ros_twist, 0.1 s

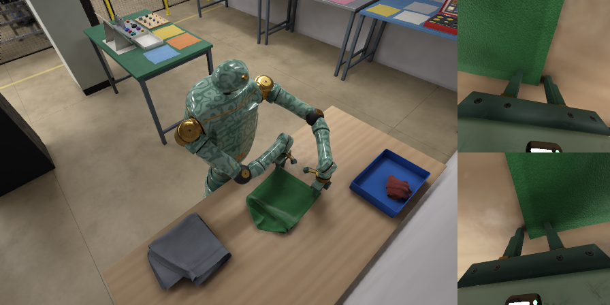R 319 146 818, 1 -4 -100, 10 -99 4, 42. L 555 165 815, 0 -2 -100, -7 100 -2, 44. Base. Camera 838 -603 1975, -53 40 -75, 66 75 -6

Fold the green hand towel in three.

right_twist: {linear: {x: 0.002, y: 0.002, z: -0.013}, angular: {x: 0.00, y: 0.00, z: 0.00}}
right_gripper: {position: 0.042}
left_twist: {linear: {x: -0.001, y: -0.002, z: -0.014}, angular: {x: 0.00, y: 0.00, z: 0.00}}
left_gripper: {position: 0.044}
cmd_vel: {linear: {x: 0.000, y: 0.000}, angular: {z: 0.00}}
